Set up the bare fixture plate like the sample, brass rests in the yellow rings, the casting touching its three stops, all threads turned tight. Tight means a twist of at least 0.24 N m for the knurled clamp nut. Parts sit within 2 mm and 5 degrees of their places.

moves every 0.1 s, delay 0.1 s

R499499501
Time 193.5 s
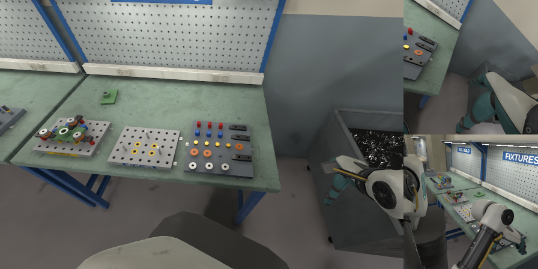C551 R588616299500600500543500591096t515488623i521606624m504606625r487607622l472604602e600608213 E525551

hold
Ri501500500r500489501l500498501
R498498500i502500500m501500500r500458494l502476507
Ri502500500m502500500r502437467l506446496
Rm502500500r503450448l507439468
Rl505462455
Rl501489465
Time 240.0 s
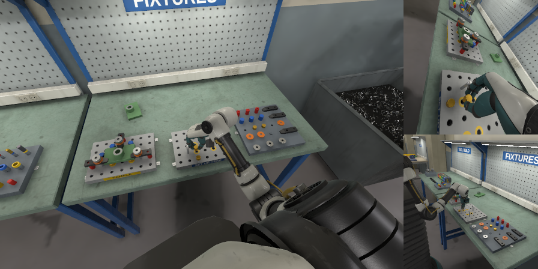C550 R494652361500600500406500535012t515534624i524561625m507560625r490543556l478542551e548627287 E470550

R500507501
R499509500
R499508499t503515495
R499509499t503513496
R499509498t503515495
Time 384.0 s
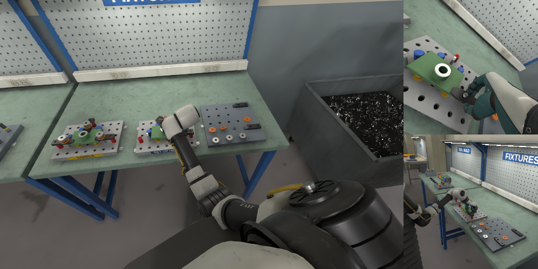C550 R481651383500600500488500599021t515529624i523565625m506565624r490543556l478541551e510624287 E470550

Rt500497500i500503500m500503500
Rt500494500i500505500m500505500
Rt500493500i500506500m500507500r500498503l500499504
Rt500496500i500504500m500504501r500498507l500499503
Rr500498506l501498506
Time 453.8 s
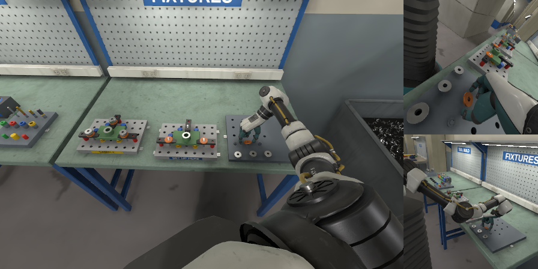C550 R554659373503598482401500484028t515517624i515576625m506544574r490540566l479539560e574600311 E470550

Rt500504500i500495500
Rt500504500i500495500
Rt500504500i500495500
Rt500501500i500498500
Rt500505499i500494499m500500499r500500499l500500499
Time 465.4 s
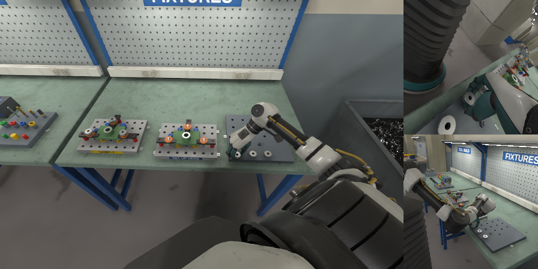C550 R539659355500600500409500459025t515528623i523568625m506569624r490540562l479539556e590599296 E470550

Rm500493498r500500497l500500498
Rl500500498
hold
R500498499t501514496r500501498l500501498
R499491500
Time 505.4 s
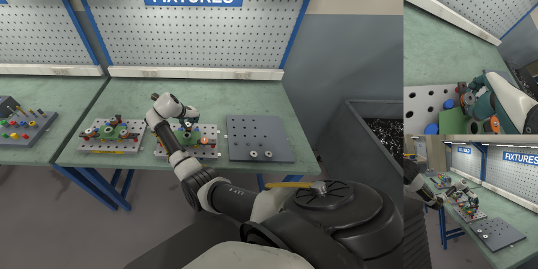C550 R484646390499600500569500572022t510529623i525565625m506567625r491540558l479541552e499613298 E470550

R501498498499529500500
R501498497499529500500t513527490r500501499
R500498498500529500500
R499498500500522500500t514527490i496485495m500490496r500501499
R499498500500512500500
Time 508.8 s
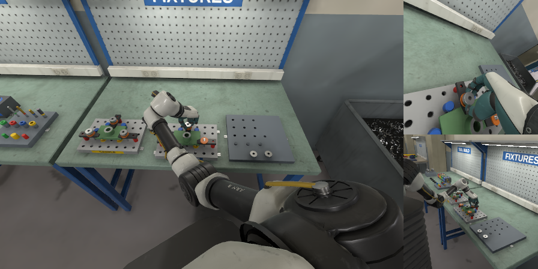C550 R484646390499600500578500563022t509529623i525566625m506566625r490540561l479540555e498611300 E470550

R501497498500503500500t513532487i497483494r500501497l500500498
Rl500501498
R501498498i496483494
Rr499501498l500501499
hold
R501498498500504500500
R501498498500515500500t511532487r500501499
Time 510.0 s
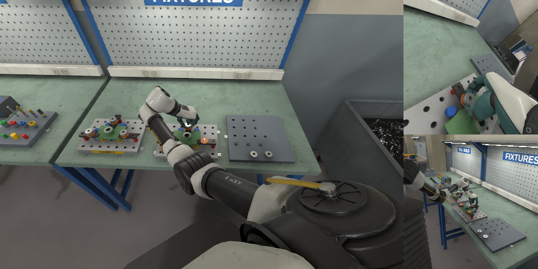C550 R484646390500600501591500542022t511528624i524565625m506567625r490543556l478541551e495605305 E470550

hold
hold
Rt515532487i496482494
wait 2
R501498498500513501500
R499498500500523501500t512533486i497481493m501489495
R499498501500519500500t511533486i497480492m501491496
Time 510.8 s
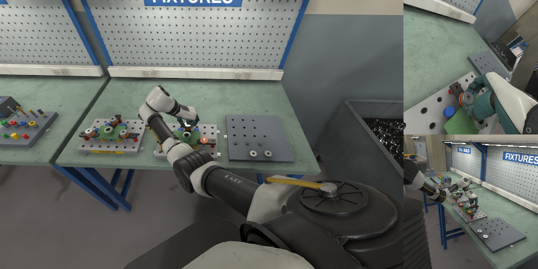C550 R484646390499600500595500532021t515528624i523567626m505562623r490543556l478541551e494604307 E470550

hold
hold
R499498502
hold
hold
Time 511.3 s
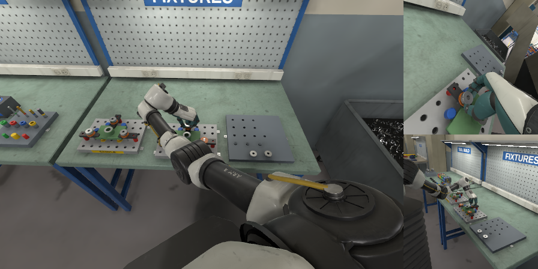C550 R484646389500600500598500521021t513528624i522567625m506562623r490543556l478541551e493599311 E470550

hold
R499498502500503500500t507517495i500490497m499495498
R499498502501506500500t501500500i500499500m500499500
R499497502t500498500i500502500m500502500
R499495502500502501500t501496500i499504500m501504500
R499490501t503491500i500510500m500510500r500499502l500499502
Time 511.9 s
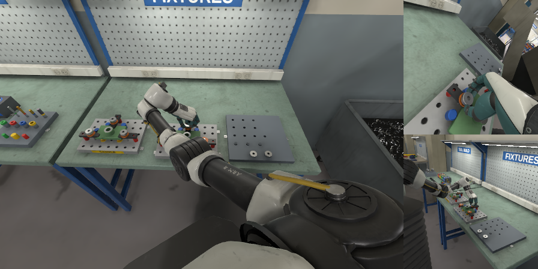C550 R484646389500600500599500516026t511525624i522569625m506565624r490543556l478541551e492597312 E470550

R499484499t503491500i501508500m500511501r500497503l500499504
R499478498t502495500i501503500r500498506l500499503
R499476497t501499500i501499500m500503501r500499504l501499505
R500478498
R500485499t500501500r500500502l501499504
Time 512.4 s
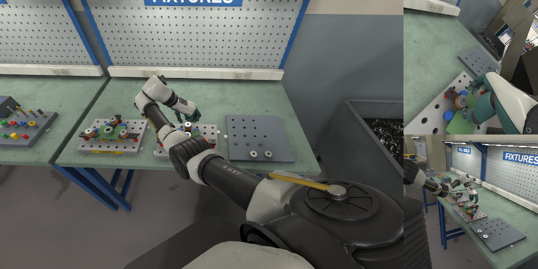C550 R484638389499600500599501516043t515517624i523575625m506576625r490540562l478540556e492596312 E470550

R500491499r500500502l500500502
Rr500500502
Rr500500502l500500501
Rr500500502
hold
B499504503
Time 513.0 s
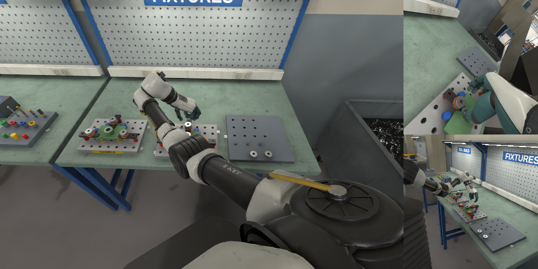C550 R484635389499600500599501516042t515518624i523575625m506576625r490540565l478539560e492595312 E470550

B496514509
B492527518
B489536524
R495496494501500499500 B489538525
B491533521
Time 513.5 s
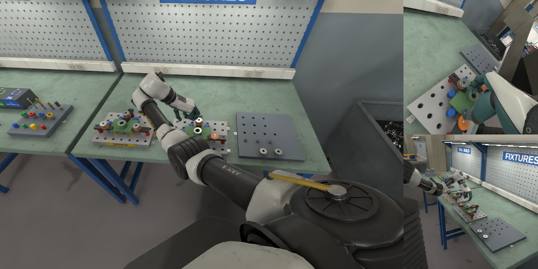C550 R483635388499600500599501516042t515518624i523575625m506576625r490540566l478539560e493595312 E470550

B494520513
hold
hold
hold
hold
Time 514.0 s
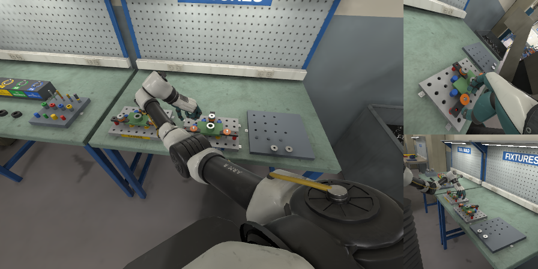C550 R485635390500600500599500516042t515518624i523575625m506576625r490540566l478539560e492595313 E470550

hold
hold
hold
hold
hold
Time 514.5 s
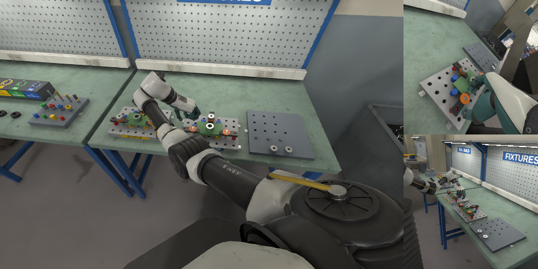C550 R484635390500600500599500516042t515518624i523575625m506576625r490540566l478539560e492595313 E470550

hold
R508498501500492500500
R516498503500482500500
R526499505500474500500
R531499506501469500500
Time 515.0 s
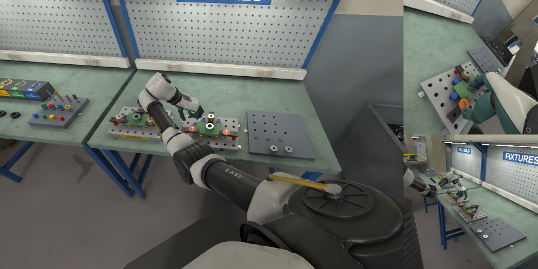C550 R489635391500600500595501531042t515518624i523575625m506576625r490540566l478539560e495600311 E470550

R534499507501467500500
R533499506500467500500
R533499505500467499500
R533500504500467499500
R534500503500467500500
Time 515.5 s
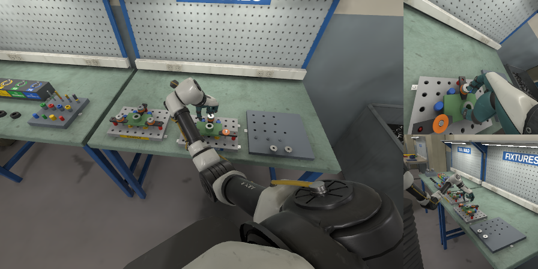C550 R506636394500600500562500578042t515518624i523575625m506576625r490540566l478539560e512615304 E470550

R534499502500466500500
R534499501501467500500
R534499499501467500500
R534500498500467500500
R534500496500466500500
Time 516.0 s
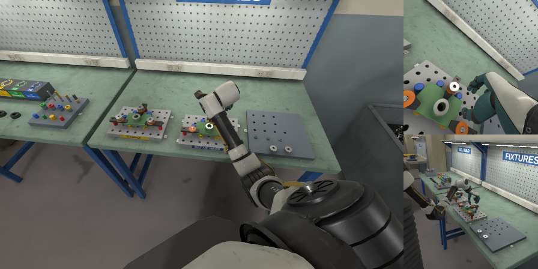C550 R523636396500600500507500600042t515518624i523575625m506576625r490540566l478539560e542620302 E470550

R533499495500467501500
R534499493500467501500
R537500491499467501500
R538500489499467501500
R537499487500469501500
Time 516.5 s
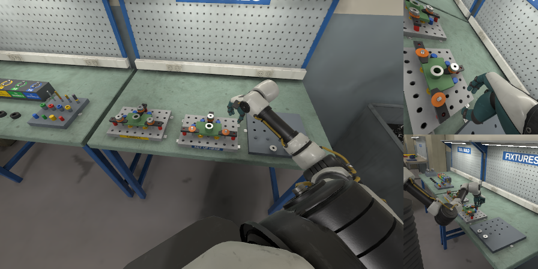C550 R541637392501600500450500586042t515518624i523575625m506576625r490540566l478539560e583603300 E470550

R536499486500470501500
R534500484500471500500
R532499484500471500500
R532499482499471500500
R532499478499469500500
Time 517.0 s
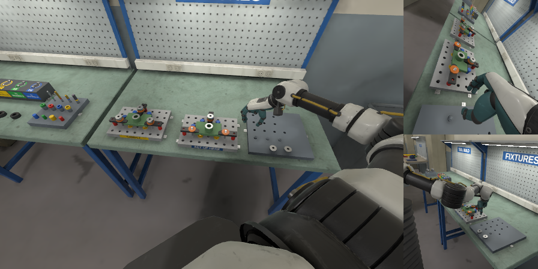C550 R558638385501600500412500548042t515518624i523575625m506576625r490540566l478539560e602570301 E470550

R532499474500467501500
R532499471500466501500
R530500470499467500500
R529503468499467500500
R526507470499467500500
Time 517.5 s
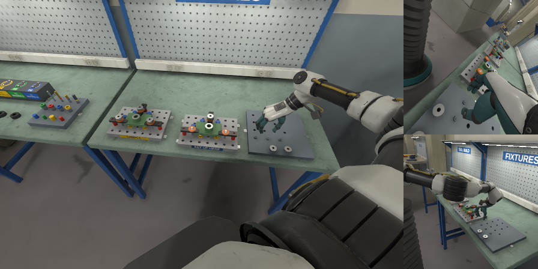C550 R573638372500600501400500492042t515518624i523575625m506576625r490540566l478539560e603562302 E470550

R522514474499469500500
R515518482499476499500
R507517490499485499500
R502513495499492499500
R499510497
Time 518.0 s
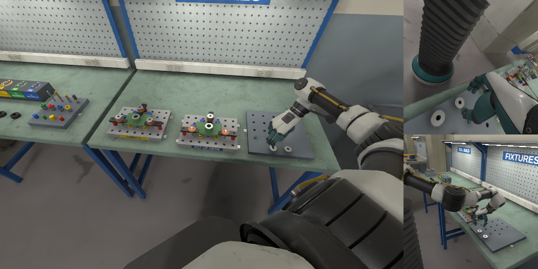C550 R581646363499600501412500452042t515518624i523575625m506576625r490540566l478539560e600574302 E470550

R499507498
hold
hold
hold
R499505499
R499512499
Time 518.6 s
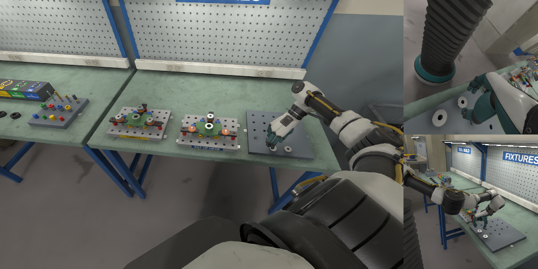C550 R581649363500600500413500451042t515518624i523575625m506576625r490540566l478539560e598579302 E470550

R499517498
R499518498t500504500i501495500m500495500
R499515499
R498510499t500504500i500496500
R499504499m500499500
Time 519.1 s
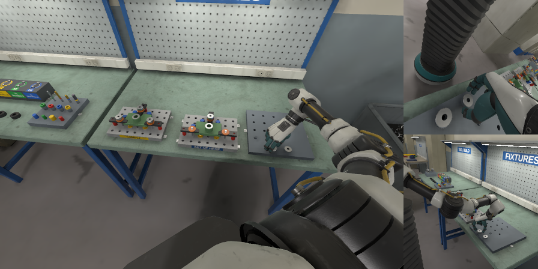C550 R581657363500600500413500451036t515521624i524571625m506572625r490540566l478539560e594587302 E470550

R499500498t501508499i499496499m500497499r500501499l500500498
Rt500501500i500499500m500499500r500501500l501500500
Rt500505499i500496499m500497499r500500499l501500499
Rt501510498i500494499m500495499r500500497l501500497
Rt501515496i499491498m500492498l501500497
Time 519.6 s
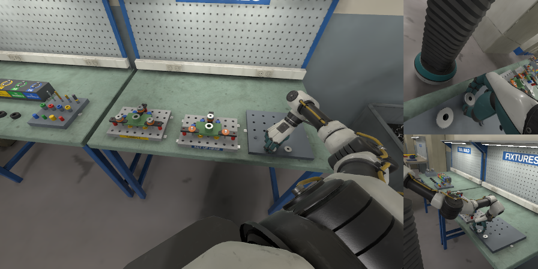C550 R581659363500600500413500451029t515525624i523568625m506569625r490541565l479539559e593588302 E470550

Rr500500497
Rt501514496i499492498m499492498r500500497l500500498
Rl500500498
Rr500500497l500500498
Rr500501497l500501498
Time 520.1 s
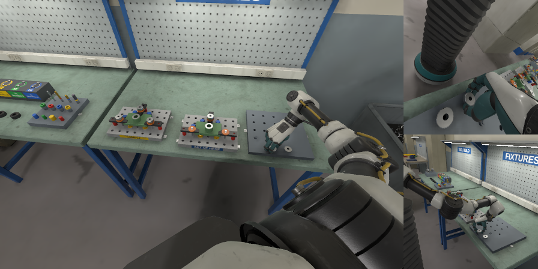C550 R581659363500600500413500451024t516527623i524566625m506567625r490540560l479539555e593588302 E470550

R499494499
R498486499
R494473501r499501498l500501498
R487460503500501500500
R475456506500502500500
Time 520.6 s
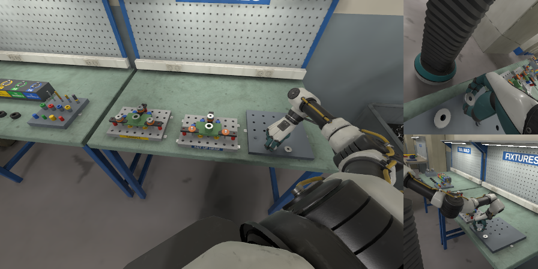C550 R580654363500600500413500451024t516527623i524566625m505567625r490541557l479540552e595584302 E470550

R463463510500503500500r500502499l500501499
R452475514
R447487516500502500500
R445494517500502500500
R445497517500502500500
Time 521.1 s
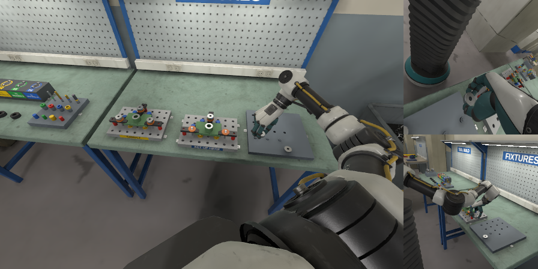C550 R562639369500600500411500455024t516527623i524566625m505567625r490543556l478542551e592585306 E470550

R446498516500502500500
R448499515500502500500
R454499514500502500500
R463498511501502500500t500514496m501493497
R474500507
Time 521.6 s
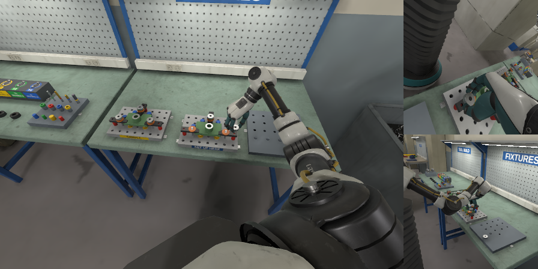C550 R535639378500600499409500458024t516527623i524566625m505567625r490543556l478542551e569600315 E470550

R485503503
R494505500
R499506499
R500506498
hold
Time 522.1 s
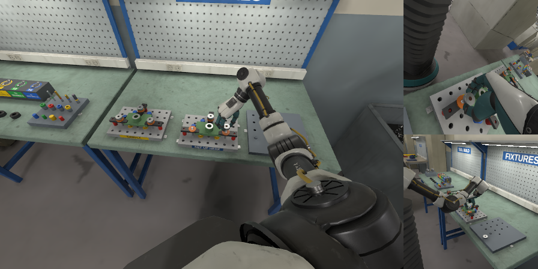C550 R528641381500600500409500459024t515527623i524566625m507567625r490543556l478542551e561602317 E470550

hold
hold
hold
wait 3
R500500499
R501503499
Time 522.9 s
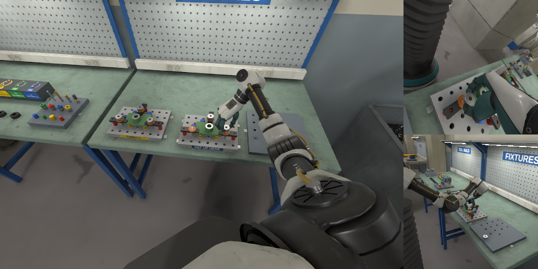C550 R528642381500600500409500459024t515527623i524566625m507567625r490543556l478542551e561603316 E470550

R501504498
R500503498
hold
hold
hold
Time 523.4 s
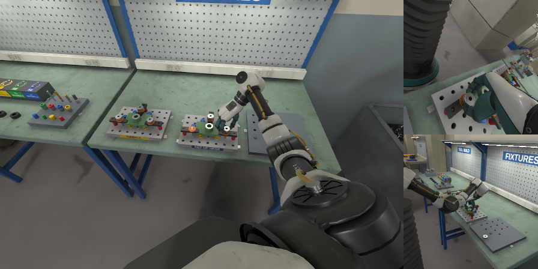C550 R528645381500600500409500459024t515527623i524566625m507567624r490543556l478542551e560603316 E470550

R500499499500522500500
R500499499500544500500
R501498499500553500500
R500499499500551500500
R500499499501549500500t502513497m499492497
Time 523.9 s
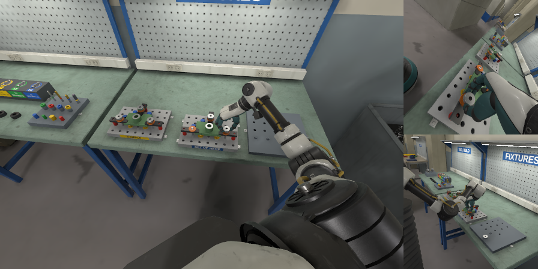C550 R529645381500600499401500514024t515528623i524566625m507568624r490543556l478542551e575604307 E470550

R499498500501548500500
R499498500501546500500
R499498500500548500500
R499498500501549500500
R500498500501553500500
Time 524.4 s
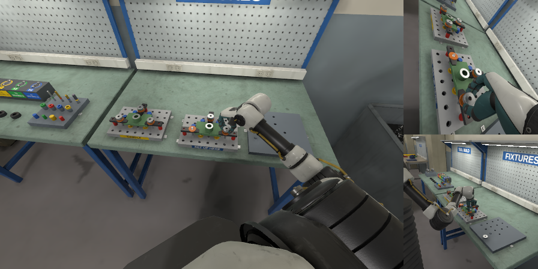C550 R528645381500600499444500583024t516527624i524566625m506567624r490543556l478542551e582608294 E470550

R500498500501555499500
R500498500500557499500
R500498500500558499500
R500498500500558499500
R500498499500559498500
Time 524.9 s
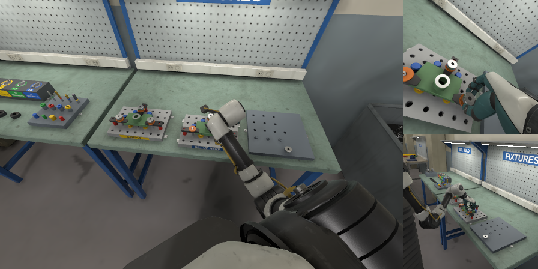C550 R528645381499600500539500592024t516527624i524566625m506567624r490543556l478542551e552626288 E470550

R500497499500547498500
R500497499500524499500
hold
hold
R501498498500503500500t500511498i499494499m500495499
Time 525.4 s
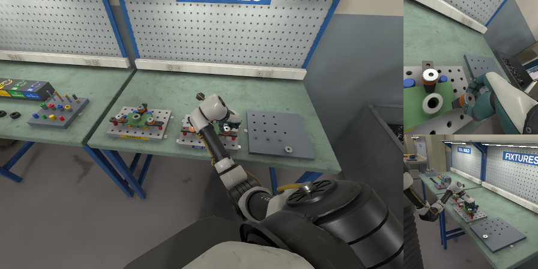C550 R528645381500600500580500560024t516527624i524566625m506567624r490543556l478542551e532625294 E470550

R500498499500501499500t500504499i499498499m500498499
R500498499500481500500t500499500i500501500m500501500
R501498499500457500500t500497500i500503500m500503500
R501498498500444500500t499496500i500504500m500504500
R500498498501441500500t499497500
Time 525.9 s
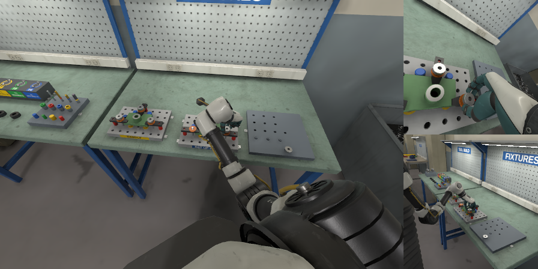C550 R529645381500600499554500584029t516524624i524568625m506569624r490543556l478542551e539626291 E470550

R499498499501442501500i500503500m500501500
R499498499500442501500t500498500m500501500r500499502l500499501
R498498499500444501500i500502500m500501501r500498506l501498505
R498498499500445501500r500498504l500498504
R498497499500448501500r500498506l501499506
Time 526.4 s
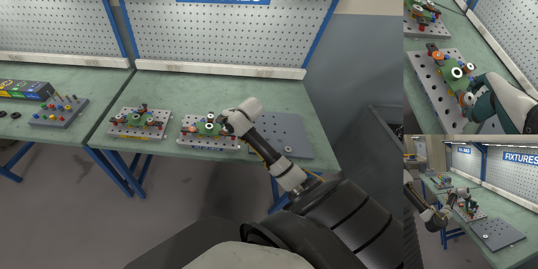C550 R528645381501600500458501591036t515521624i524572625m506572625r490542559l478540554e573616290 E470550

R499497500500451501500m500501500r500499505
R499498500500454501500r500499505l501499504
R499498501500454501500r500500502l500500502
R499497500500453501500t499501500m500499500r500500501l500500501
R499497500500451501500t499504500i500496500m500495500
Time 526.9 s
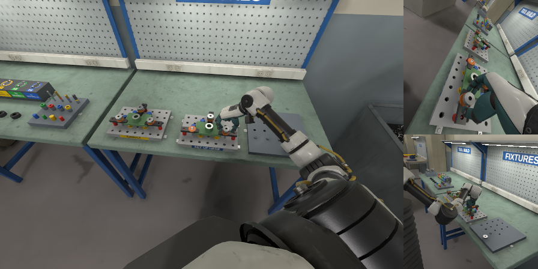C550 R528645381501600500404501528037t515521624i524573625m506573625r490540566l479539559e581604301 E470550

R499498500500447500500
R498498499500454500500t500504500m500495500
R498498498500472500500t500504500i500496500m500495500
R500498498500488500500t500499500m500495500
R500498498i500496500m500498500
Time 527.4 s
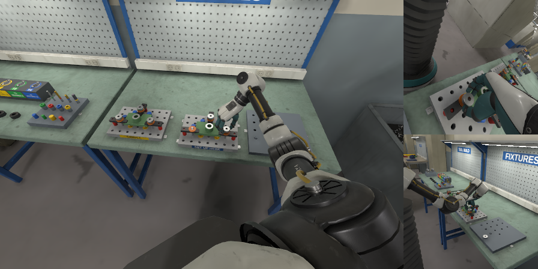C550 R528645381499600500408500460028t515524624i524567625m506566625r490540566l479539559e562603315 E470550

R500498499500512499500i500496501m500501500
R501499500500534499500i500496500
R502499499500549499500t500506499i499499499m500497499
R501498498500552500500t501512498i498496498m500493498r500500498l500500498
R500498499501551500500t502518496i498492498m500490497r500500497l501500497
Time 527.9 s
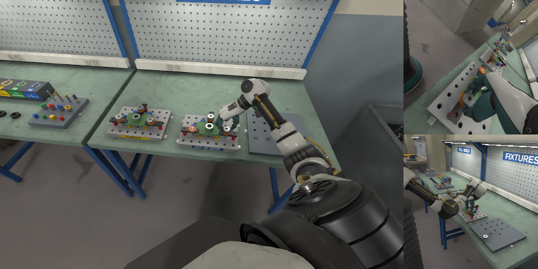C550 R528645381501600499400501505026t515525624i524566625m506567626r490540566l479539559e572604309 E470550

R499498499501548501500t502515496i499491497m500490496r500500497
R499498499501547501500m500490496r500500497l501501497
R499498499501547500500r500500497
R499498499500549500500t501514496r500500497l500500498
R499498499500551500500i498492498r500500497l500500498
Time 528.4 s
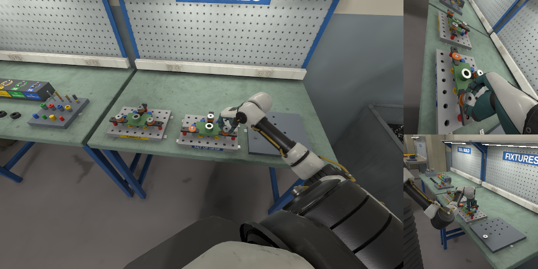C550 R528645381500600500437500578024t515527624i525566625m506566625r490540561l479540555e583607294 E470550

R499498499501554500500
R499498499501556499500r500501498l500501498
R499498499500558499500
R499498499499559499500
R499498499499559499500r499501499l500501499
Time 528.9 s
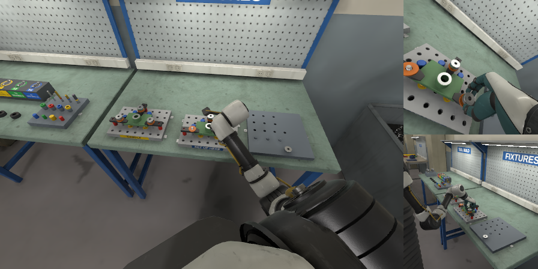C550 R528645381499600500529500596024t515527624i524566625m506566625r490541558l479541552e555625288 E470550

R499498499500556498500t500511497i499494498m500493497r500501499
R499497499500539498500t500504499i500498499m500498499
R499497499500516499500t500499500i500501500m500501500r500499501l500499501
R500498498500484500500t501497500i500504500m500503500r500499501
R500498498500457500500t501496500i500506500m500505500
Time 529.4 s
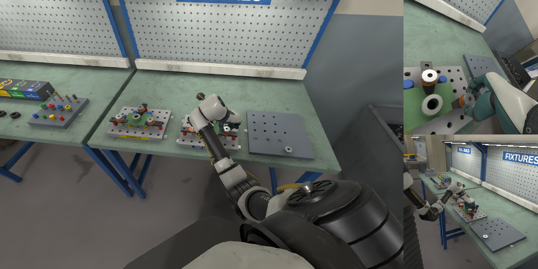C550 R528645381500600500580500560027t514525624i525567625m506567625r490541557l478541552e532625294 E470550

R501498498500444500500t501495500i500506500m500506500r500500502l501499502
R500498499500441500500t500497500r500500506l501498503
R499498499500441500500m500502500l501499505
R498498499500443500500r500500504
R498498499500444501500r500500502l500500503
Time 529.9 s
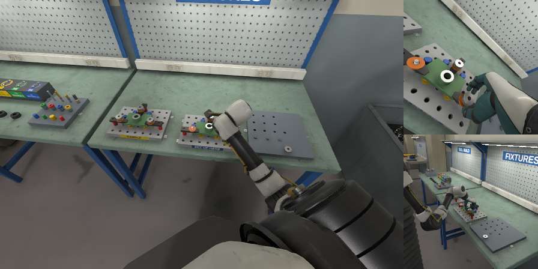C550 R528645381501600500496500600038t515521624i524573625m506574625r490540563l479539557e559624288 E470550

R498498499500445501500r500500502
R499498499500449501500l500500502
R499498500500452501500i499500501
R500498500500453501500t500500501
R499498500499454501500i499500500
